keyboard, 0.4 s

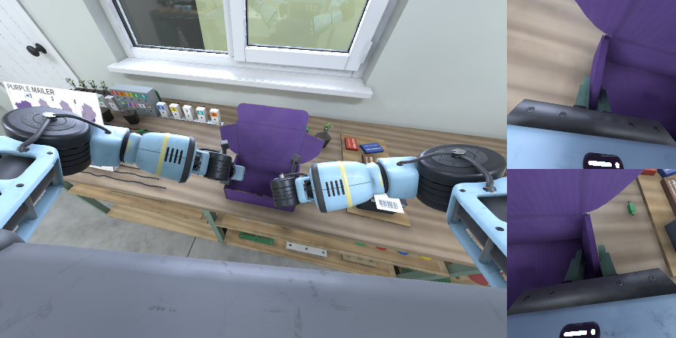R 162 525 357, 38 69 62, 92 -32 -21, 26. L -76 539 403, 11 85 52, 98 1 -22, 9. Base. Head 5 52. Camera 565, 0 78 62, 100 0 0

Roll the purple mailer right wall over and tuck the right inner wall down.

R> f4 x2 L> x9
